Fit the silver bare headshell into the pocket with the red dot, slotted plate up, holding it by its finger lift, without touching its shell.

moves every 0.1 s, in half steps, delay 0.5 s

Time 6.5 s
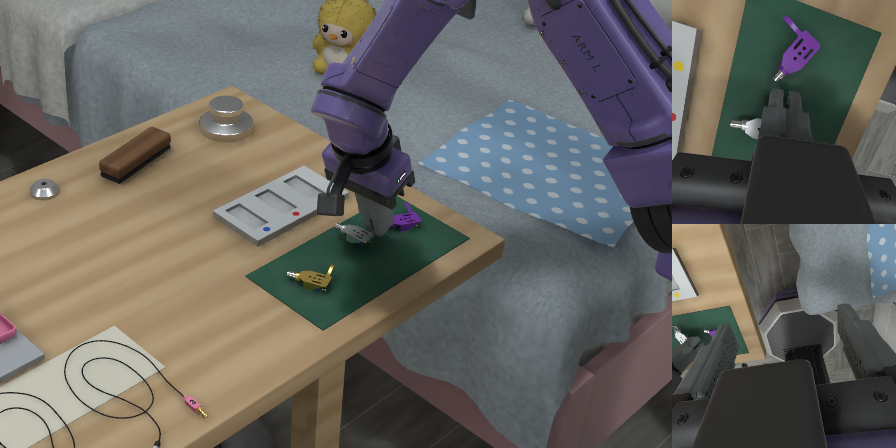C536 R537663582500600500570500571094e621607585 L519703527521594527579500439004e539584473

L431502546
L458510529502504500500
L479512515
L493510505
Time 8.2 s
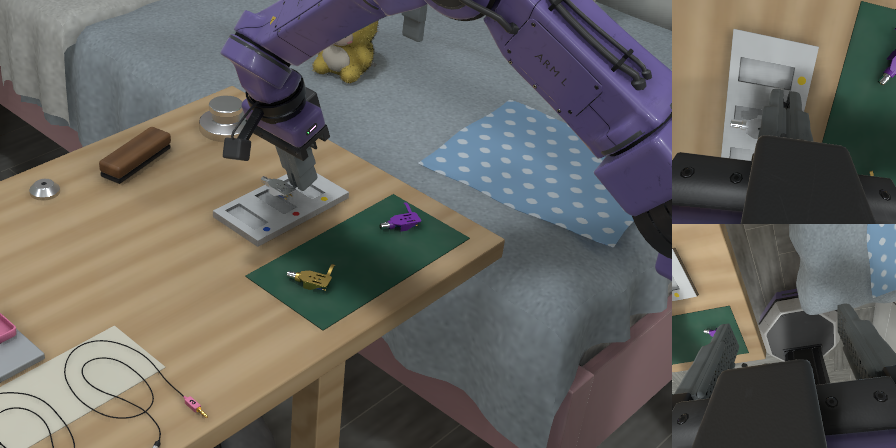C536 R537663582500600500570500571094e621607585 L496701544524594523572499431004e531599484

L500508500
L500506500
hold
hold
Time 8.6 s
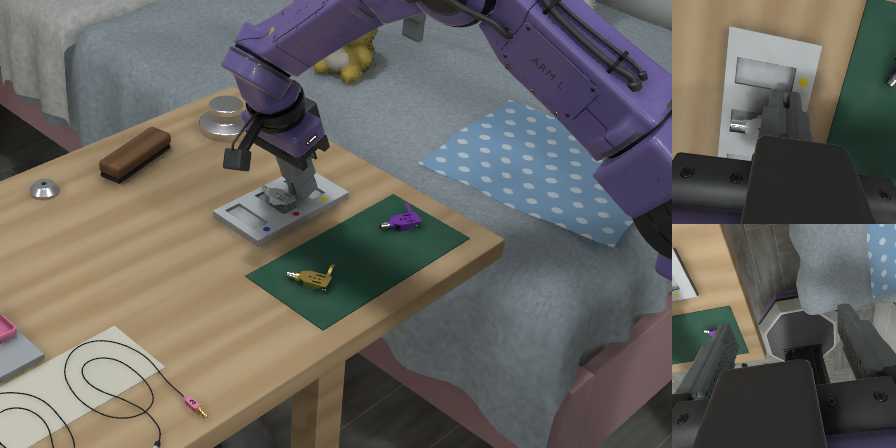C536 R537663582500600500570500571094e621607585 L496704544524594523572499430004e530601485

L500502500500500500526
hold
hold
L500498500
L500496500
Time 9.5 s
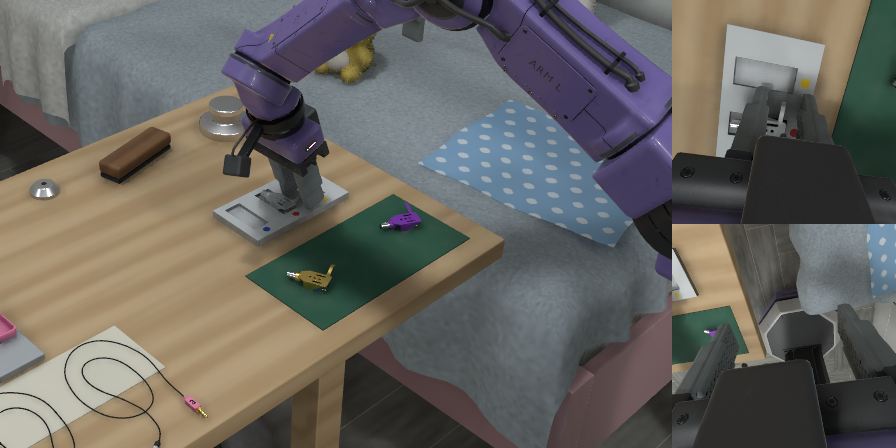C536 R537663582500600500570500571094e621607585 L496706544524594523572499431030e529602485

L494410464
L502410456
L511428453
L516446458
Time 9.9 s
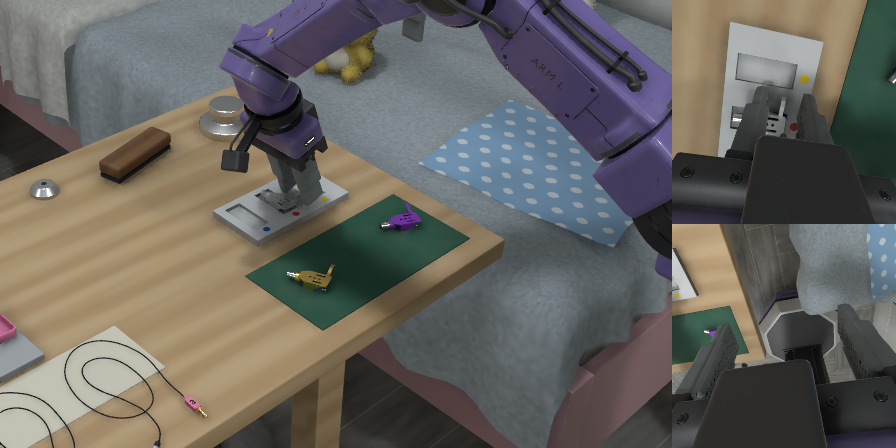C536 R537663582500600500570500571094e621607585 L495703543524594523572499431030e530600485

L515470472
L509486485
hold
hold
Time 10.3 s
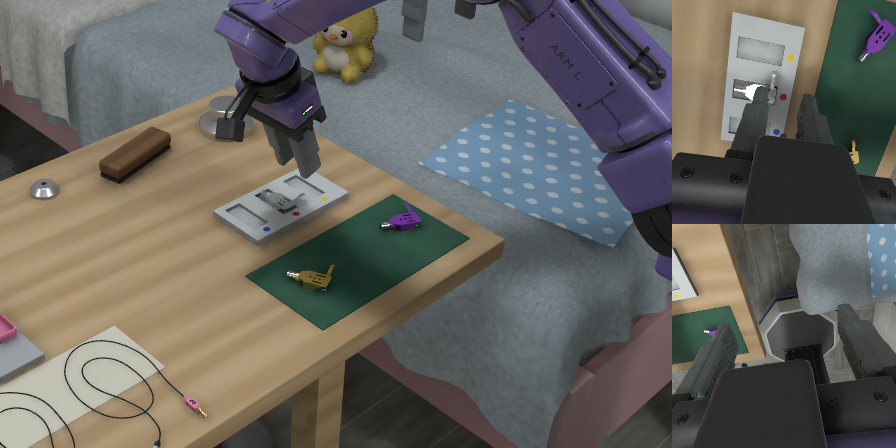C536 R537663582500600500570500571094e621607585 L494688537523594523572499431030e533592479

hold
hold
hold
hold
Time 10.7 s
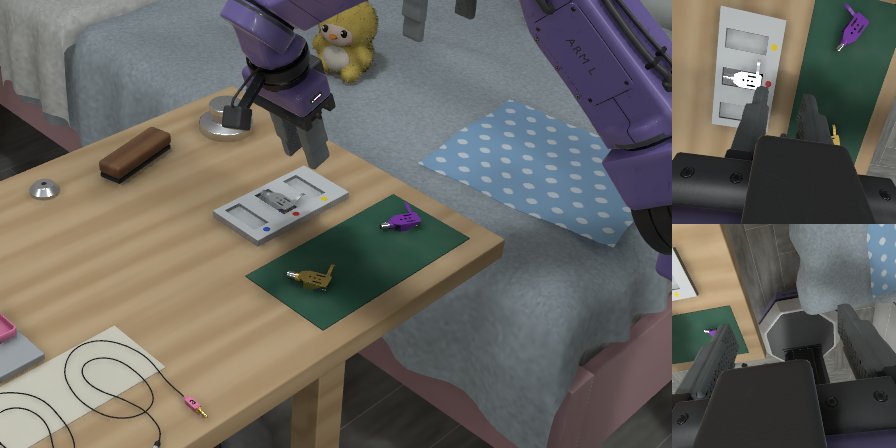C536 R537663582500600500570500571094e621607585 L496683533524594523572499431030e537586473

hold
hold
hold
hold
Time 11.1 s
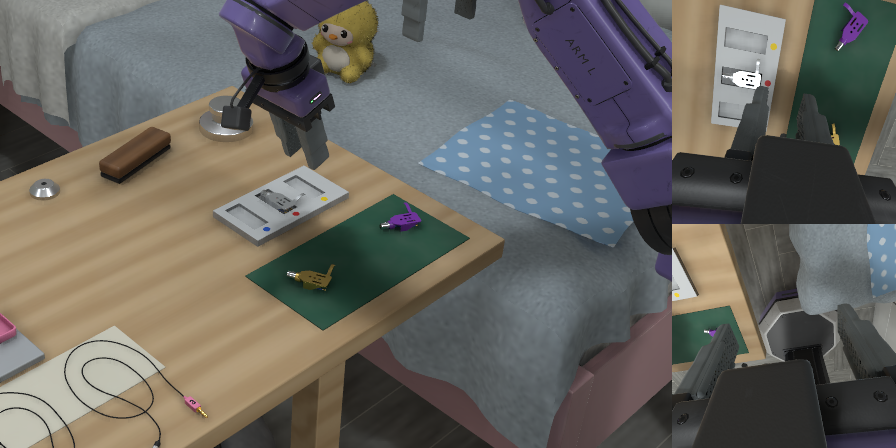C536 R537663582500600500570500571094e621607585 L496683533524594523572499431030e537586473

hold
hold
hold
hold
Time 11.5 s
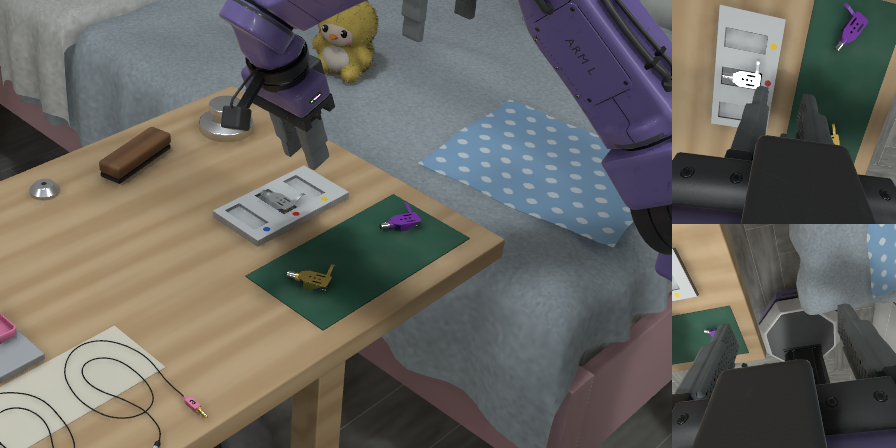C536 R537663582500600500570500571094e621607585 L496683533524594523572499431030e537586473

done
